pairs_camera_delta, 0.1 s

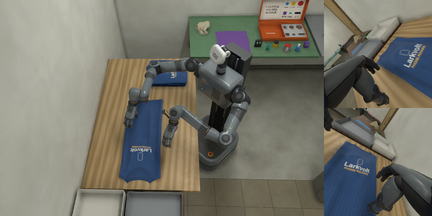R -202 96 1915, 4 58 81, -40 76 -52, 75, tips 17 1 123, 28 92 125, 6 92 125, -17 93 121. L 41 211 1822, 5 58 81, 40 -75 52, 75, tips 17 -1 124, 28 -92 125, 6 -92 124, -17 -93 121. Base. Camera 1758, -5 -58 -81

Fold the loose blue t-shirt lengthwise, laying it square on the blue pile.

R: position x=-9 y=+12 z=+11 rotation rx=-0.2 ry=-2.3 rz=-3.3 grip=+1 thumb thumb_x=+0 thumb_y=+0 thumb_z=+0 index index_x=+0 index_y=+0 index_z=+0 middle middle_x=+0 middle_y=+0 middle_z=+0 ring ring_x=+0 ring_y=+0 ring_z=+0 | L: position x=-15 y=-9 z=+26 rotation rx=-0.2 ry=-2.3 rz=-3.3 thumb thumb_x=+0 thumb_y=-1 thumb_z=+0 index index_x=+0 index_y=+0 index_z=+0 middle middle_x=+0 middle_y=+0 middle_z=+0 ring ring_x=+0 ring_y=+0 ring_z=+0 | base forward=+0 left=+0 turn_left=+0.0
